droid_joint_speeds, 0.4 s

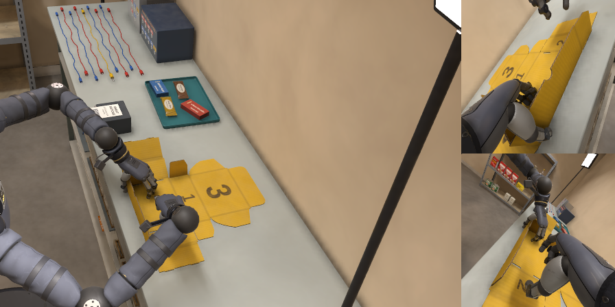R joints 58 40 -35 83 107 -88 -56, 549 -176 99, 1 29 -96, 0 96 29, 43, tips 15 6 121, 16 84 118, 6 43 74, -10 40 66, -21 39 60. L joints 78 36 -83 109 56 -63 43, 529 38 16, 1 -1 -100, -82 58 -2, 67, tips 15 -5 124, 20 -88 125, 4 -86 124, -12 -82 122, -27 -84 109. Torso joints 612. Base. Camera 215 -1194 1260, 36 68 -64, 92 -39 10

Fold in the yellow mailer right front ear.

[-0.44, 0.23, 0.29, 0.29, 0.33, 0.14, -0.11, 0.63, 0.000, 0.006, -0.007, 0.000, -0.006, -0.003, 0.000, 0.000, 0.000, 0.000, 0.000, 0.000, 0.000, 0.000, -0.002, 0.00, 0.00, 0.00, 0.00, 0.00, 0.00, 0.00, 0.29, 0.001, 0.006, 0.001, 0.000, 0.000, 0.000, 0.000, 0.000, 0.000, 0.000, 0.000, 0.000, 0.000, 0.000, 0.000, 0.000, 0.000, 0.000, 0.000]
